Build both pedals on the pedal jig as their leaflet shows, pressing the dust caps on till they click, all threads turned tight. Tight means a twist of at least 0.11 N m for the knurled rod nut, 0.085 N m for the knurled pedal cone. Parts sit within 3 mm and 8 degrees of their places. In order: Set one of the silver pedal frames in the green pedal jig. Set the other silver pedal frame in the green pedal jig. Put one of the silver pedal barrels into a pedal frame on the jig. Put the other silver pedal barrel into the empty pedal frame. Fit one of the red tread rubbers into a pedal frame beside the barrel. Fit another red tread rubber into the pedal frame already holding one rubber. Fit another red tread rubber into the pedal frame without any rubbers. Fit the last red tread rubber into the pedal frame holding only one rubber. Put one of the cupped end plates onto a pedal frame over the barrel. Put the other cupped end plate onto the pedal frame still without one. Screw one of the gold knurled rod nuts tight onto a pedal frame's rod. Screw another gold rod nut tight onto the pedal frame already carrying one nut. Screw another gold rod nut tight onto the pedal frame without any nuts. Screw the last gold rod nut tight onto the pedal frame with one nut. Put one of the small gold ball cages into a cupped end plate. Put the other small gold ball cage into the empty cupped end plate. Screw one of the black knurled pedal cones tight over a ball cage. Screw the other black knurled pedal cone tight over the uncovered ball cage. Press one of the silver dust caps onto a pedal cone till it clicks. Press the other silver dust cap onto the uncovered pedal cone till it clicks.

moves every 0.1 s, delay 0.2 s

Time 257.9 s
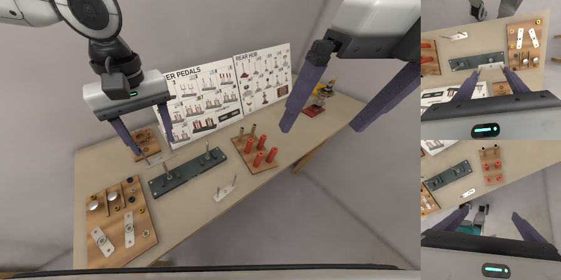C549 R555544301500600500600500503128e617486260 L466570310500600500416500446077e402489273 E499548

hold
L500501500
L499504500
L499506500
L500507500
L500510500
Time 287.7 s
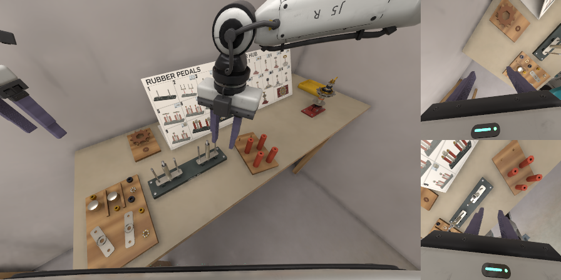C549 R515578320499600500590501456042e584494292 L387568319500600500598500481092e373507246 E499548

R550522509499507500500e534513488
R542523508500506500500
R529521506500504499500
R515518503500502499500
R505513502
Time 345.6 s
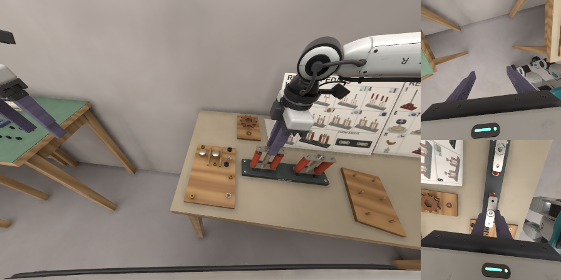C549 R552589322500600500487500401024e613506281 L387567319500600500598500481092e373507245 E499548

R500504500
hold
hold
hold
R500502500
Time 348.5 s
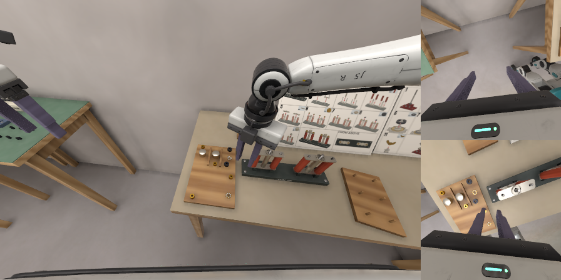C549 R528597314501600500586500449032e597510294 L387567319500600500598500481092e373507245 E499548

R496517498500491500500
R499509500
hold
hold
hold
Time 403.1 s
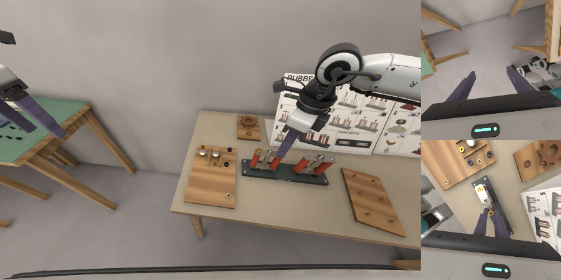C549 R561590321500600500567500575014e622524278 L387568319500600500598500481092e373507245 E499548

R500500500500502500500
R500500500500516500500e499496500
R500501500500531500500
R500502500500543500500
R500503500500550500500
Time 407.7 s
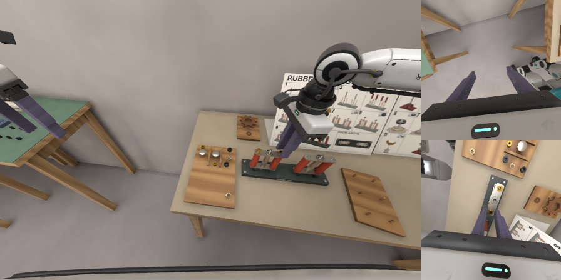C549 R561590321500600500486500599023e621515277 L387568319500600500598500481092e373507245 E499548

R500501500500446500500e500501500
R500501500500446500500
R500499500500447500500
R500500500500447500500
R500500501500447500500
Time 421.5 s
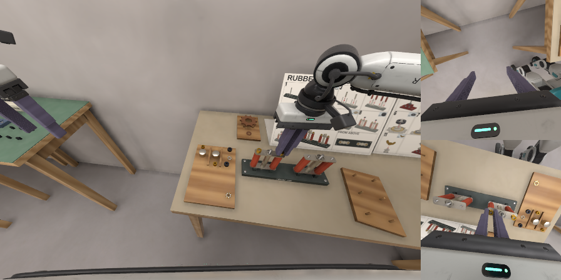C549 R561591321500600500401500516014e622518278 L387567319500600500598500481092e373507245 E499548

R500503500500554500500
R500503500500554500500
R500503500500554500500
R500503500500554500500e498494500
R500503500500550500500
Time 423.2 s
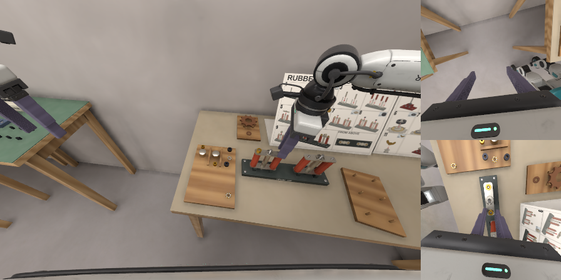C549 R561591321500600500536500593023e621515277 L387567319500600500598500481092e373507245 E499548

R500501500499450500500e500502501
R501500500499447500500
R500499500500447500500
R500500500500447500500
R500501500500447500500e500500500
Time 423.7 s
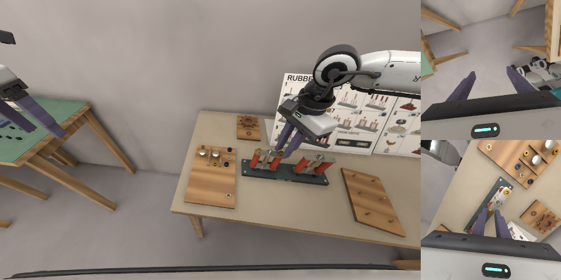C549 R561591321501600499448501585023e621517277 L387567319500600500598500481092e373507245 E499548

R500501500500447500500
R500500500500447500500
R500500500500447500500
R500500501500447500500
R500500500500447500500e501501499
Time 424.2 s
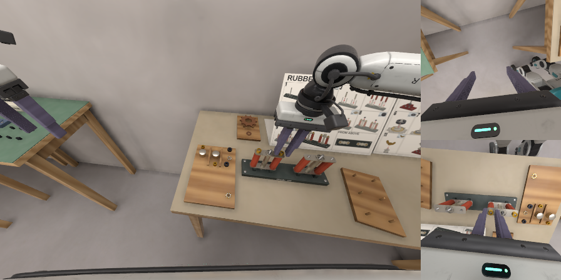C549 R561591321501600500400501510023e622518278 L387568319500600500598500481092e373507245 E499548

R500500500500447500500
R500500500500447500500
R500500500499447500500
R500500500499447500500e500500500
R500500500500446500500
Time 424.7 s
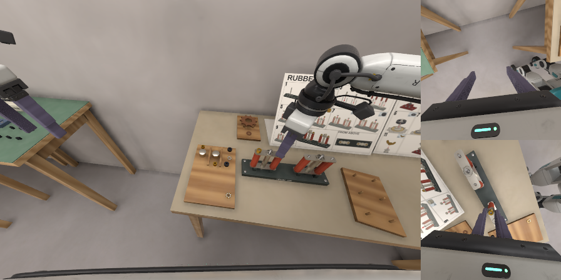C549 R561591321500600501448501414023e622521278 L387567319500600500598500481092e373507245 E499548

R499500500500446500500
R500501500500447500500
R500500500500447500500e500500500
R500500500500447500500
R500500500500447500500
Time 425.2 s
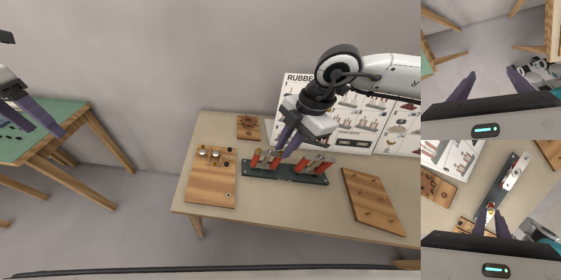C549 R561591321500600501538501407023e622522277 L387567319500600500598500481092e373507245 E499548

R501500500499447500500
R500500500500447500500e499500501
R499500500500448500500
R500500500500454500500
R500500500500463500500
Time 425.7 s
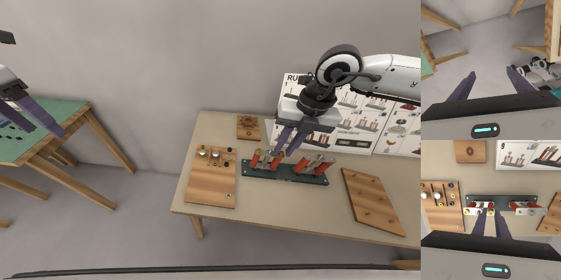C549 R561591321499600500599501484023e623523277 L387567319500600500598500481092e373507245 E499548

R500500500500478500500
hold
hold
hold
R500500500500500499477
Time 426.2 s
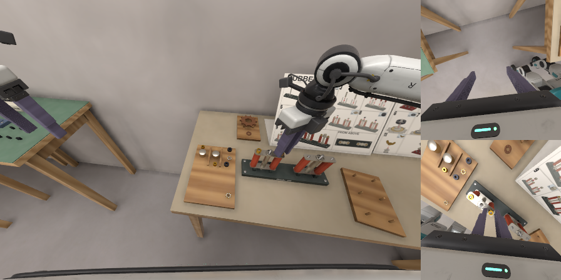C549 R561591321499600499592501539023e622524278 L387568319500600500598500481092e373507245 E499548

hold
hold
hold
hold
hold
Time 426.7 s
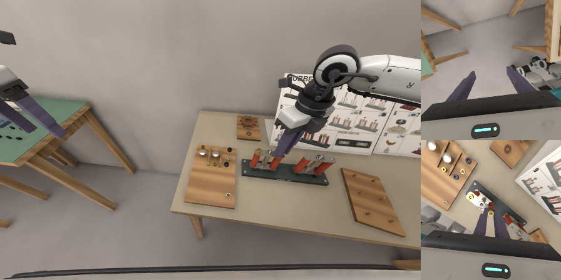C549 R561591321500600500592500539014e622523278 L387568319500600500598500481092e373507245 E499548

R500500500500509501500
R500501500500524501500
R500502500500538500500e500496499
R500502500500547500500
R500503500500552500500
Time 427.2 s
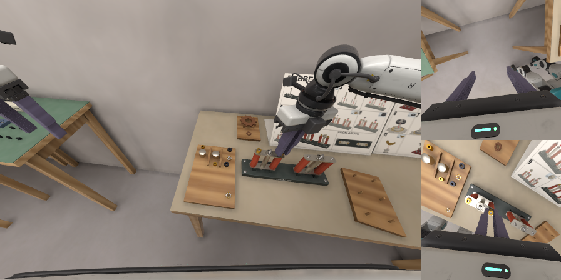C549 R561591321500600500599500515014e622524278 L387568319500600500598500481092e373507245 E499548

R500503500500553500500
R500503500500554500500
R500503500500554500500e501498499
R500503500500554500500
R500503500500554500500
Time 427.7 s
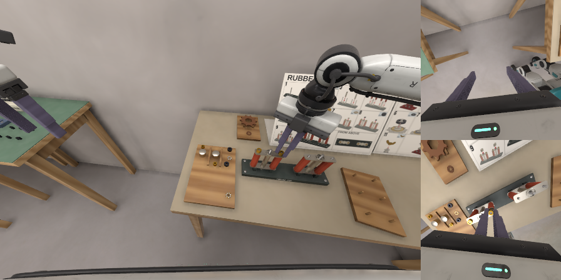C549 R561591321500600500566500425014e622522278 L387567319500600500598500481092e373507246 E499548

R500503500500554501500e500497499
R500503500500554501500
R500502500500554500500
R500502501500554500500
R500501501500553500500e499496500
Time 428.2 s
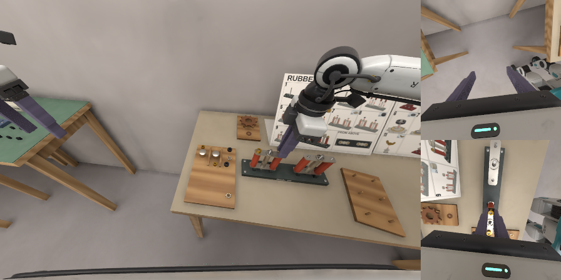C549 R561592321500600500461500408015e622521278 L387568319500600500598500481092e373507245 E499548

R501501500500554500500
R501501500500554500500
R500501500500554500500
R500501500500554499500e498495501
R500501500500553499500
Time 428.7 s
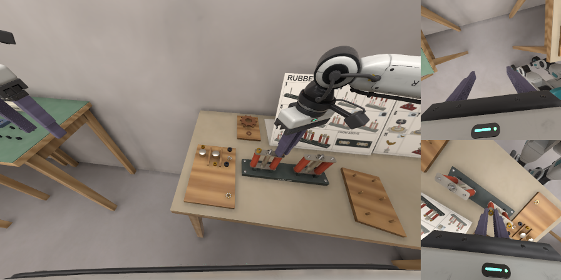C549 R561592321500600500403500476015e622520277 L387567319500600500598500481092e373507245 E499548

R500501500500554500500
R500501500500554500500
R500500500500554500500e499495500
R500500500500553500500
R500500500500554500500
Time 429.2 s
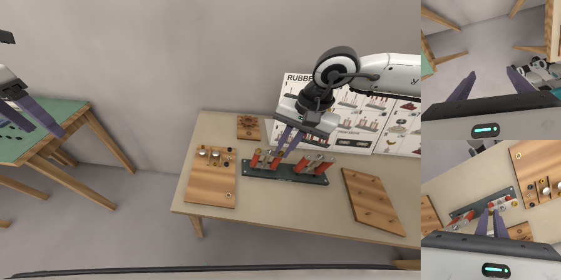C549 R561592321500600500429501570015e622518278 L387567319500600500598500481092e373507245 E499548

R500500500500554500500
R501500500500550500500e498495500
R500500500500543500500
R500500500500531500500
R500500500500514500500
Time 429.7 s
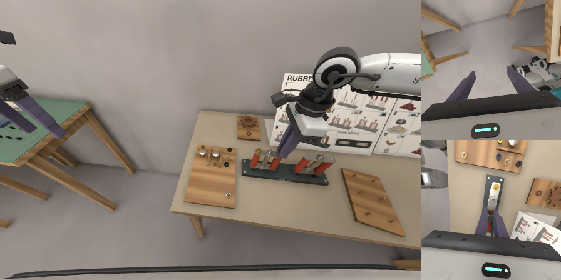C549 R561592321500600500519500598015e621516277 L387568319500600500598500481092e373507245 E499548

hold
hold
R500500500500500500512
hold
hold
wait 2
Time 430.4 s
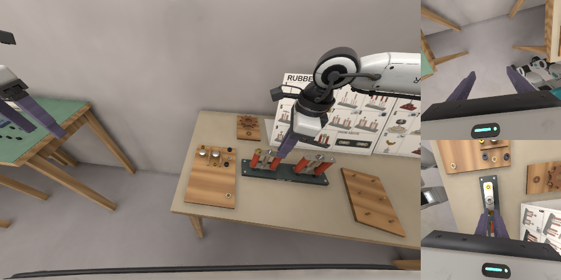C549 R561592321500600500538500593015e621516277 L387568319500600500598500481092e373507245 E499548

hold
R500498500
R500489500500499500500
R497478501500497500500
R488474505500487500500
R478476510500477500500
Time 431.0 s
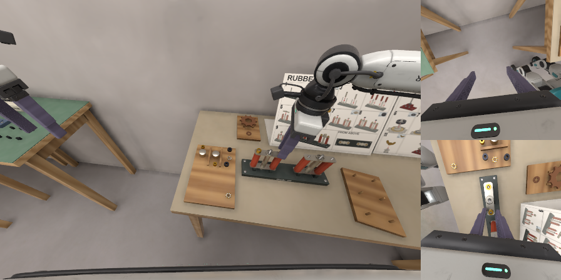C549 R561590321500600500537500593027e621515277 L387568319500600500598500481092e373507245 E499548

R465486515500470499500
R454497519500466499500
R449507520500465500500e457498532
R449513521500465501500
R451517521501464501500
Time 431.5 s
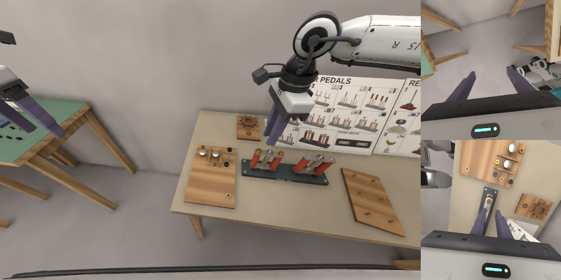C549 R545580327501600499493501600027e608511287 L387568319500600500598500481092e373507245 E499548

R451520521501464501500
R452522520501465500500
R453524520501465500500
R454526520501465501500
R456528519501465501500
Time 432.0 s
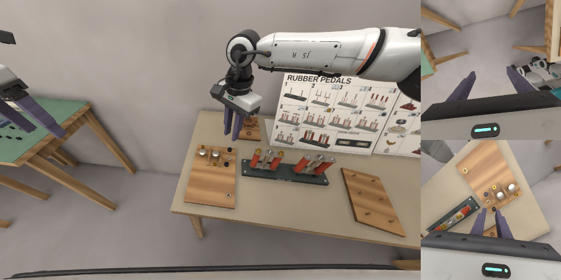C549 R518590338501600499431501573027e582516301 L387567319500600500598500481092e373507245 E499548

R462527517501468501500
R471525514501473501500
R483522509501483501500
R494518505502493500500
R499511502
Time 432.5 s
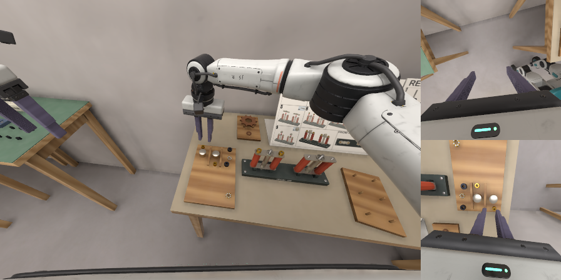C549 R494605347500600499401501515027e555529305 L387567319500600500598500481092e373507245 E499548

R500505501
hold
hold
hold
R500503501
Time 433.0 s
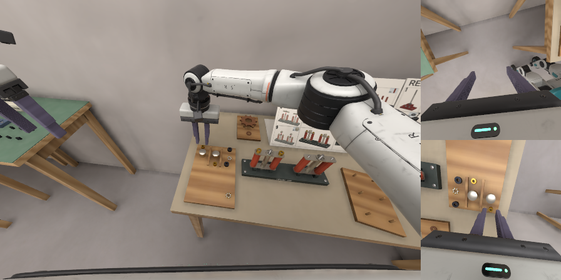C549 R493610348500600500401500512027e554531305 L387567319500600500598500481092e373507245 E499548

R500508502
R500514501
R500516500
R500513500
R500509500
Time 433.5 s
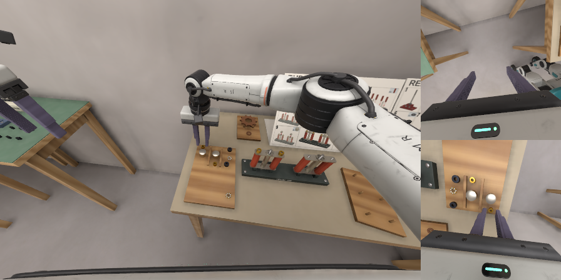C549 R494614348500600500401500512027e554533305 L387567319500600500598500481092e373507245 E499548

hold
hold
hold
R500500500500500500473
hold
hold
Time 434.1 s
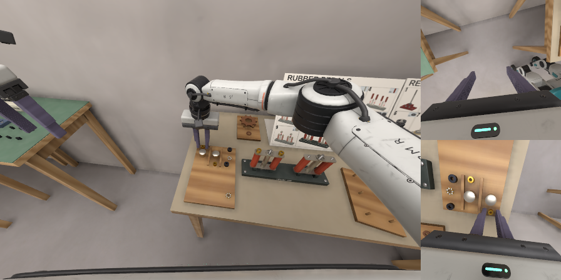C549 R493617348500600500401500512027e553535305 L387567319500600500598500481092e373507245 E499548

hold
hold
hold
R500495500
R501486500500499500500
R508477498500493500500
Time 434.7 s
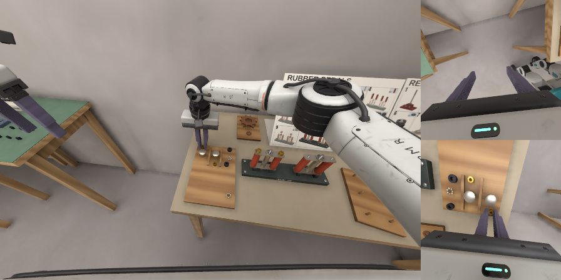C549 R493617348500600500401500512014e553535305 L387567319500600500598500481092e373507245 E499548

R518471493499482500500
R529469490499469500500
R537471487499458500500
R540474486499453500500
R540477486499451500500
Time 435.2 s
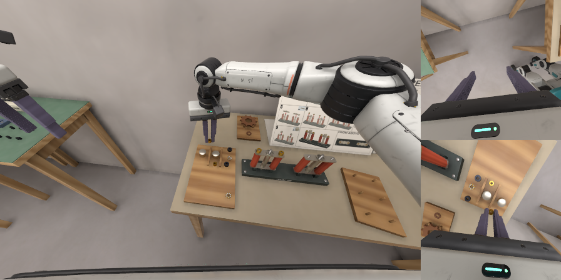C549 R503603345500600501403500476014e564527305 L387567319500600500598500481092e373507245 E499548

R540479486499450499500
R540481486499450499500e538490487
R540482486499450499500
R539484486499450499500
R539485486499450499500
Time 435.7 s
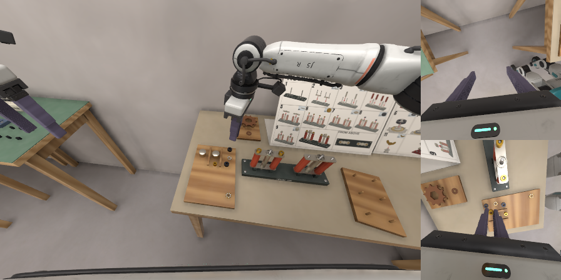C549 R526590337500600501463501407014e589521300 L387567319500600500598500481092e373507245 E499548

R540485487499450499500
R540485487499450499500
R540486486499450499500e532500476
R541488486499450500500e530498474
R542489485499450500500
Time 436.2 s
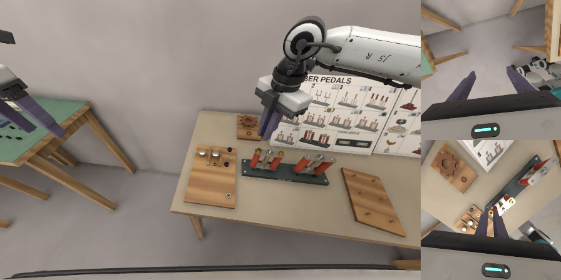C549 R548582330500600501556501417014e609520290 L387567319500600500598500481092e373507245 E499548

R543490485499450499500
R544491485500450499500
R542496485500453499500
R538502487500459499500
R528508491499470499500
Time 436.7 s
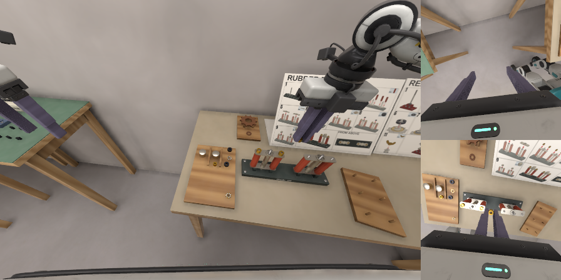C549 R572576322499600501600501497014e626522274 L387568319500600500598500481092e373507245 E499548

R515513495499483499500
R506512498500493499500
R502507500
R500504500
hold
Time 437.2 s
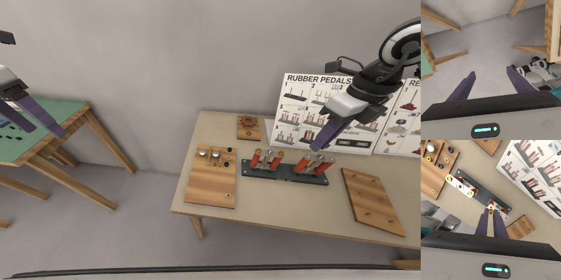C549 R583581318501600500593500536014e632526264 L387568319500600500598500481092e373507245 E499548

hold
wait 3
R501506500500494501500
R501512500500489501500
R501514499500487500500
R500514499500488500500
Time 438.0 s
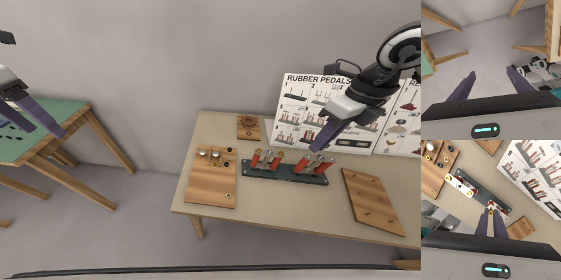C549 R583583318500600500592500539014e633527263 L387568319500600500598500481092e373507245 E499548

R500512500500493500500
R500509500
R500507500e500497499
R500506500500500500500e499498501
hold
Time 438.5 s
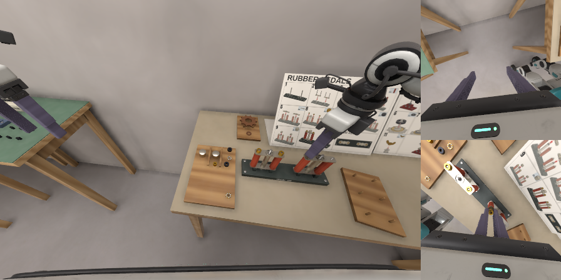C549 R583589318500600500585500553014e633529263 L387568319500600500598500481092e373507245 E499548

hold
hold
R500504500500517500500
R500504500500535500500
R500504500500547500500
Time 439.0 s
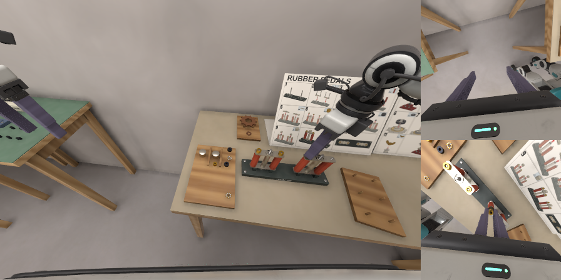C549 R583590318500600500584500554014e633529263 L387568319500600500598500481092e373507246 E499548

R500504500499554500500
R500504500499557500500e500498500
R500504500500558500500e501497498
R500504500500558500500
R500504501500558501500
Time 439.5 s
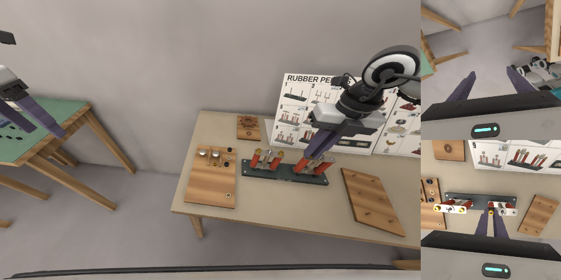C549 R583590318500600500595500469014e633529263 L387568319500600500598500481092e373507246 E499548

R500504501500558501500
R500504500500558500500
R500504500500558500500e500499500
R500504501500558501500e499497501
R501504501500558501500e500497499
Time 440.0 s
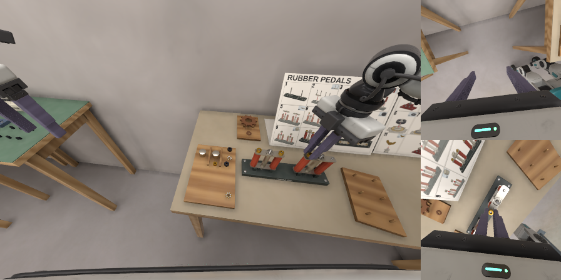C549 R583590319500600501515501401014e633528263 L387567319500600500598500481092e373507246 E499548

R501504500500558500500
R501504500500558500500
R501504500500558501500
R501504500500558501500
R501504500499558500500
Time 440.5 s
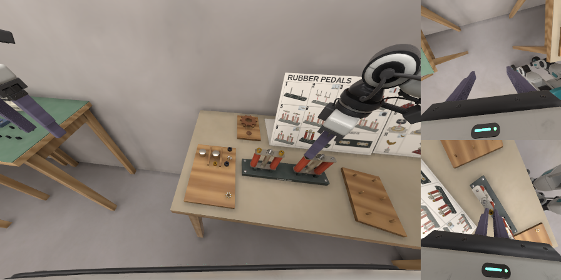C549 R583590319500600501419501442014e633527263 L387567319500600500598500481092e373507246 E499548

R501504500499558500500
R501504500500558500500e499497501
R501504499500558500500
R501504499500557500500
R501503499499557500500
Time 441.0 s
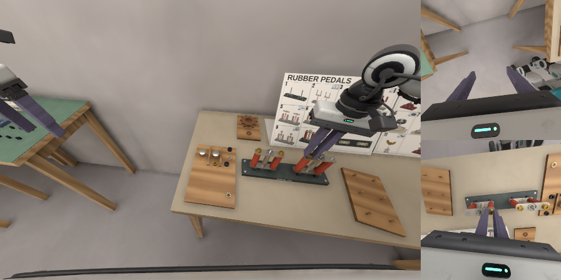C549 R583590319501600501417500555014e633527263 L387567319500600500598500481092e373507246 E499548

R500503500499558501500
R500503499500558500500e499498501
R500503499500557500500
R500503500500551500500
R500503500499541500500
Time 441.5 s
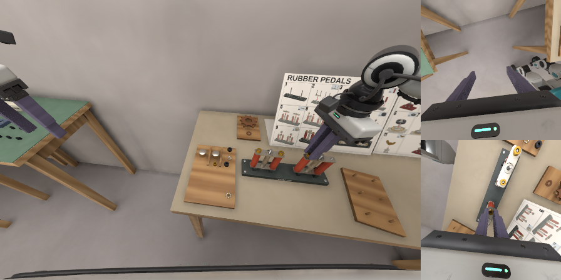C549 R583590319501600500500500600014e633527263 L387567319500600500598500481092e373507246 E499548

R500503500500524500500
R500503500500509500500
hold
hold
R500501500500500500510
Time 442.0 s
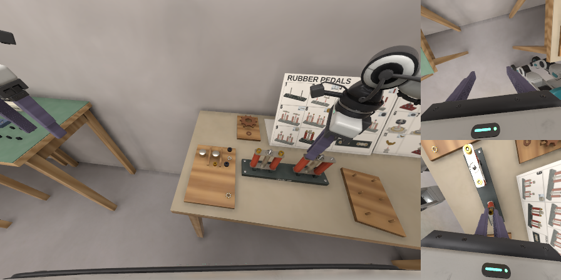C549 R583590318501600500557500582014e633527263 L387568319500600500598500481092e373507246 E499548

R500500500500500500509
hold
R500499500500498500500
R500499500500484500500
R500500500500469500500
R500500500500457500500e499498501
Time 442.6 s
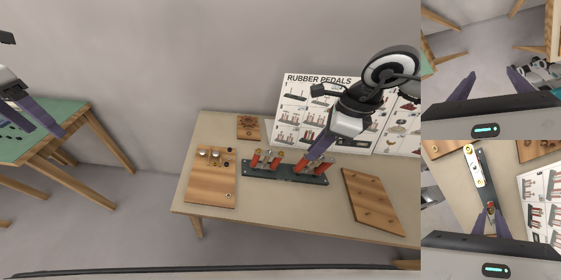C549 R583590318500600500548500588023e633527263 L387567319500600500598500481092e373507245 E499548

R500500500500450500500
R500500500500447500500
R500501500500446500500
R500500501500446500500
R500500500500446500500e500497499
